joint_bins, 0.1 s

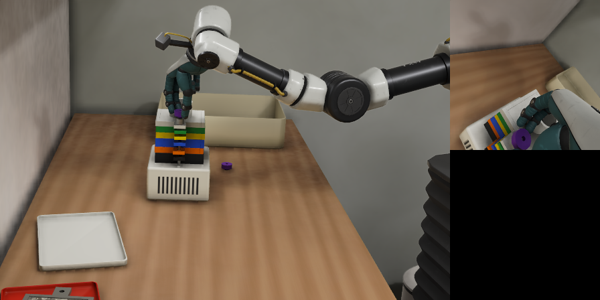R joints 73 -2 46 -37 -101 63, 669 -312 210, 0 0 -100, 28 -96 0, 28, tips 14 25 124, 24 69 125, 6 68 125, -9 40 59, -21 39 54. Torso joints 297. Base. Camera 948 1263 623, -23 -93 -30, -97 22 5

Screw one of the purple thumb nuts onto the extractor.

119 133 152 149 133 89 81 128 128 128 128 128 128 128 130 128 128 128 130 128 128 130 128 128 128 128
